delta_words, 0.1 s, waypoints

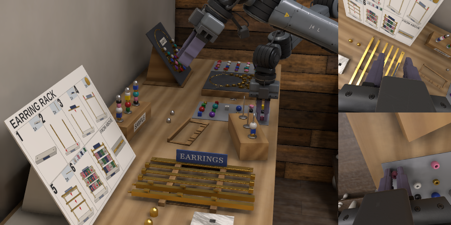R 320 632 1596, 1 100 0, -98 1 22, 13. L 41 328 1214, -57 82 -3, -5 0 100, 40. Base. Camera 655, 0 36 93, 100 -1 0

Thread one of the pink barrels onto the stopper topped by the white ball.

R left 2 up 33 near 5 tipaway 0 close 5 L right 0 tipright 1 B500500500
